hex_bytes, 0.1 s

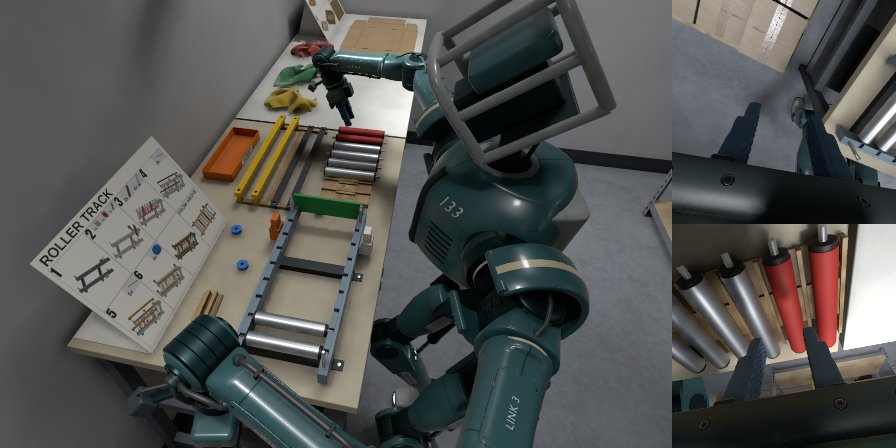R 42 736 1243, 37 93 -8, 21 1 98, 37. L -138 611 221, 0 100 0, -1 0 100, 45. Base. Camera 843, 0 70 71, 100 0 0

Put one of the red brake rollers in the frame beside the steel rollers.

829810869800800800A9980080080080080080097C800800800
